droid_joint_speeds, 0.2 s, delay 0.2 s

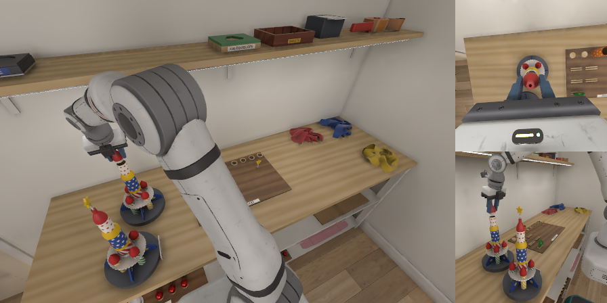R joints -29 26 90 -13 47 37, 625 265 1119, 34 -1 -94, -1 -100 0, 33. Torso joints 547. Camera 0 115 1586, 68 -31 -66, -42 -91 0

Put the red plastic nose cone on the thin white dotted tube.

[0.00, 0.00, 0.01, 0.00, -0.01, 0.00, 0.75, 0.000]
